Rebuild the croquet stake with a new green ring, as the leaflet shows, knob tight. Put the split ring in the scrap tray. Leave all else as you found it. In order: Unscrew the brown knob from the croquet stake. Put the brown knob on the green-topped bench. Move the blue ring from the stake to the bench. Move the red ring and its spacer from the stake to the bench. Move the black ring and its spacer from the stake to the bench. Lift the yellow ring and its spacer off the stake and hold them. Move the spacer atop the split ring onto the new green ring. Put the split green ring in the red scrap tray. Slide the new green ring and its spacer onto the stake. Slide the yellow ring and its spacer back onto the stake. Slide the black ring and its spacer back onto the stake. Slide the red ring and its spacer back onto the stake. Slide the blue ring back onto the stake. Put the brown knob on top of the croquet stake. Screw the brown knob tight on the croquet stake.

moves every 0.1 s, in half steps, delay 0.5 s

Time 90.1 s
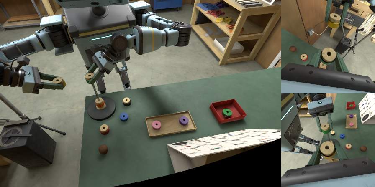C549 R412613363569561540551500414044e320602390 L435623377433562460449501586044e543597427

L502588501e506546501
L501598498e502556501
L501600498e501562503
L500590500e500556504
L502568501
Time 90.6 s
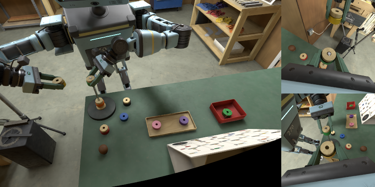C549 R412613363569561540551500414044e320602391 L435631377433562460449501586044e544603427

L501540498
L501518498
L503506499500500500518
hold
hold
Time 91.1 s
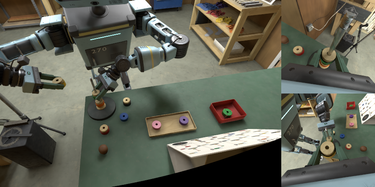C549 R412613363569561540551500414044e320602391 L435654377432562460449500586044e544615427

hold
hold
hold
R508500505 L514498508
R520500513 L532496520
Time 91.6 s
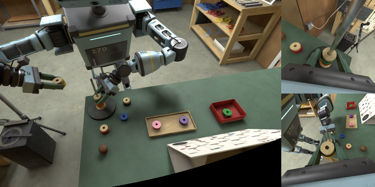C549 R412613363569561540551500414044e320602391 L436659377432562460449500586061e544619428

R537500523 L560494532
R552500530 L581492541e569482559
R559500534 L594494537e575474572
R561500535 L601498530e573472580
R559500534 L603500524e564472582
R559500534 L602504521e558478585
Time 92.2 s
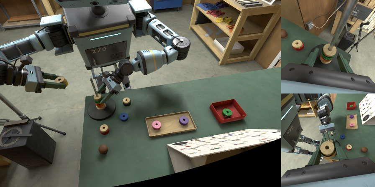C549 R416613366569561540551500414044e321602389 L442659381432562460449500586062e550619433

R554500531 L588516517500500500500e544496577
R544504527 L570532513e528506557
R527514517 L541542506
R512518507 L516540501
R502512501 L503526499
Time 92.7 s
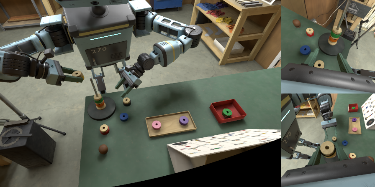C549 R432614375568561540551500414044e328601384 L469658389432562460449500586062e569612454

L500508500
R500500500
hold
R500502500
R500504500
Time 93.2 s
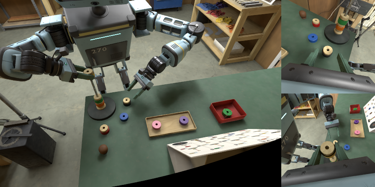C549 R439616379568561540551500414044e331601382 L479666391432562460449500586062e572614462

R500508500
R500510500
R500512500
R500512500
R500512500
R500510500
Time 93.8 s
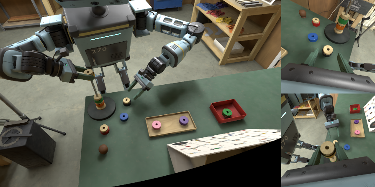C549 R439617379568561540551500414044e331601382 L479667391432562460449500586062e572615462

R500510500
R500512500e499494502
R500512500e499494502
hold
R500500500
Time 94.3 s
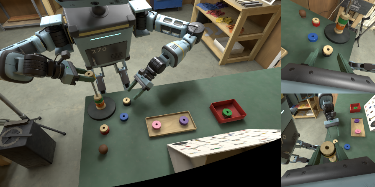C549 R439620379569561540551500414044e330603382 L479666391432562460449500586062e572615462

hold
hold
hold
hold
hold
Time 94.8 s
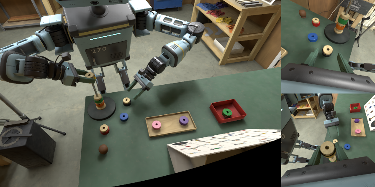C549 R439621379569560540551499414044e330602382 L479666391432562460449500586062e572615462

R503500499
R506500499
R503500499
R499502502
R496502500
R496502495
R500500493
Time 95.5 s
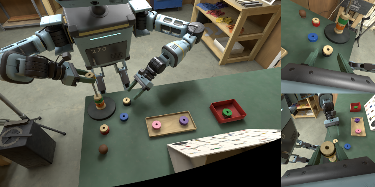C549 R439621379568561540551500414044e330602382 L479666391432562460449500586062e572615462

R505500496
R506502499
R501504498
R499506497
hold
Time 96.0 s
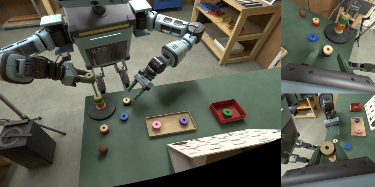C549 R439621379568560541551500414044e330602382 L479666391432562460449500586062e572615462

hold
R501514498 L492510495
R501532498 L483522489
R501558498 L470540484
R501578498 L463552480
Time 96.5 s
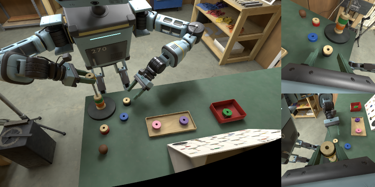C549 R439622379568561541551500414044e330603382 L479666391432562460449500586062e572615462

R501594498 L469546481
R501596498 L481530486500500500466
R501576498 L492514495
R501546498 L498504499
R501522498e500502500
